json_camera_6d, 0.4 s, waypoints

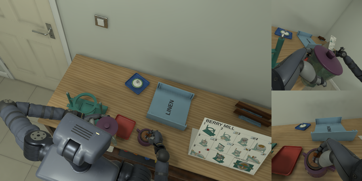R 73 282 1397, -62 5 78, 53 -71 47, 1, tips 15 36 124, 15 61 125, 7 44 64, -10 41 57, -22 41 52. L -180 222 1290, 66 75 -3, -70 60 -40, 96, tips 15 10 123, 21 -110 121, 4 -109 123, -13 -106 122, -28 -104 102. Base. Camera 1399, 8 -51 -85
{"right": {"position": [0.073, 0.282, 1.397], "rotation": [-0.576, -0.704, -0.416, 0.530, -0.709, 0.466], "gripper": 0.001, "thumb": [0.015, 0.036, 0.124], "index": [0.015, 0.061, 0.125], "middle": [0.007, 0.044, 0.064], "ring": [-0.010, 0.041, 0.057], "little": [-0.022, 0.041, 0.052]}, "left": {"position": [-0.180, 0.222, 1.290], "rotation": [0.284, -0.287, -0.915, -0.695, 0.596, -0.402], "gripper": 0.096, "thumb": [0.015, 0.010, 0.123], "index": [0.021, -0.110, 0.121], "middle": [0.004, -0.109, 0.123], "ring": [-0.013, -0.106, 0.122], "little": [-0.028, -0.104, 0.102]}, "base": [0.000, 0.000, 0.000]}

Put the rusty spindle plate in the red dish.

{"right": {"position": [0.075, 0.271, 1.377], "rotation": [-0.576, -0.703, -0.416, 0.529, -0.709, 0.466], "gripper": 0.000, "thumb": [0.016, 0.047, 0.121], "index": [0.017, 0.050, 0.122], "middle": [0.007, 0.045, 0.063], "ring": [-0.010, 0.043, 0.056], "little": [-0.022, 0.042, 0.051]}, "left": {"position": [-0.180, 0.222, 1.290], "rotation": [0.283, -0.288, -0.915, -0.694, 0.597, -0.403], "gripper": 0.090, "thumb": [0.016, -0.040, 0.120], "index": [0.020, -0.064, 0.125], "middle": [0.005, -0.090, 0.125], "ring": [-0.012, -0.094, 0.125], "little": [-0.028, -0.104, 0.103]}, "base": [0.000, 0.000, 0.000]}
